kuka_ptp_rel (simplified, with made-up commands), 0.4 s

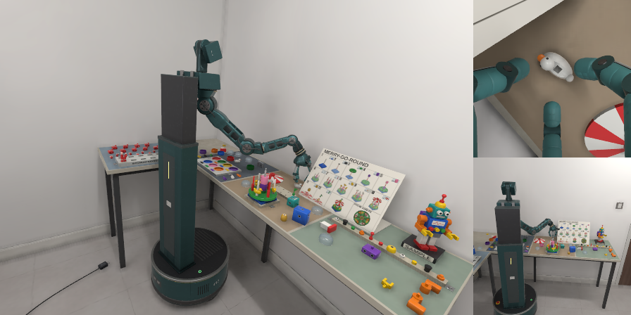R joints 55 44 69 -10 -71 -167, 406 -502 860, 2 -6 -100, -37 93 -7, 48, tips 0 -32 152, 28 16 153, -28 16 153. Torso joints 602. Base. Camera -830 -1061 1391, 71 62 -32, 68 -73 9

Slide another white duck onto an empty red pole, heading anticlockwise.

PTP_REL {A1 -0.75, A2 -0.17, A3 -6.66, A4 -2.82, A5 5.64, A6 1.85}
GRIP(48.3)
